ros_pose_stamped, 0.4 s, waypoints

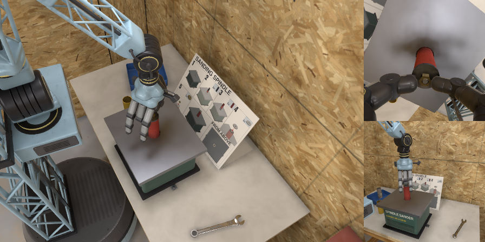R 430 -137 321, 0 0 -100, -80 -60 0, 18, tips 0 -22 158, 30 97 175, 0 20 160, -30 97 175. Camera 265 -768 1183, 23 53 -81, 93 -37 2
pose: {position: {x: 0.4296, y: -0.1371, z: 0.3211}, orientation: {x: -0.895, y: 0.446, z: 0.000, w: 0.001}}
gripper: {position: 0.0182}
thumb: {thumb_x: 0.0000, thumb_y: -0.0219, thumb_z: 0.1576}
index: {index_x: 0.0303, index_y: 0.0970, index_z: 0.1746}
middle: {middle_x: 0.0000, middle_y: 0.0196, middle_z: 0.1603}
ring: {ring_x: -0.0303, ring_y: 0.0969, ring_z: 0.1750}

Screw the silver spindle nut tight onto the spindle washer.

pose: {position: {x: 0.4294, y: -0.1374, z: 0.3210}, orientation: {x: -0.995, y: 0.097, z: 0.001, w: 0.000}}
gripper: {position: 0.0224}
thumb: {thumb_x: 0.0000, thumb_y: -0.0241, thumb_z: 0.1576}
index: {index_x: 0.0303, index_y: 0.1216, index_z: 0.1594}
middle: {middle_x: 0.0000, middle_y: 0.0226, middle_z: 0.1603}
ring: {ring_x: -0.0303, ring_y: 0.1232, ring_z: 0.1582}
